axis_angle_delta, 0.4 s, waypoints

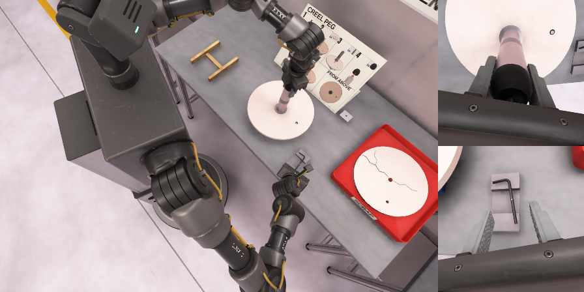R 499 -281 82, 62 31 -72, 45 -89 0, 50. L 581 3 223, 0 0 -100, -7 -100 0, 41. Base. Camera 124 -399 1086, 11 33 -94, 91 -41 -3

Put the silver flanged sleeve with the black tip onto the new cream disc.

right position: 0.0 0.0 0.0
left position: 0.0 -0.1 -0.1; gripper: 5.2
base: 0.0 0.0 0.0
